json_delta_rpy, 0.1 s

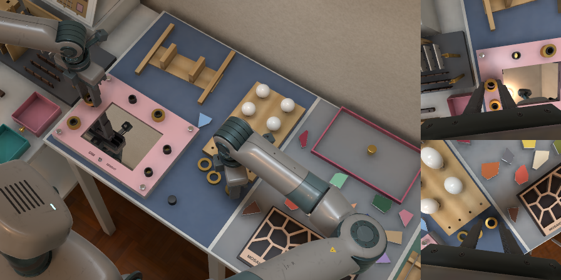R 507 -142 817, 1 0 -100, -76 -65 0, 48. L 527 314 839, 0 1 -100, -7 -100 -1, 36. Base. Camera -43 -431 2226, 40 25 -88, 51 -86 -2

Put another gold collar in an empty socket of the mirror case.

{"right": {"position": {"x": -0.2, "y": -0.1, "z": -3.4}}, "left": {"grip": 0.23}}
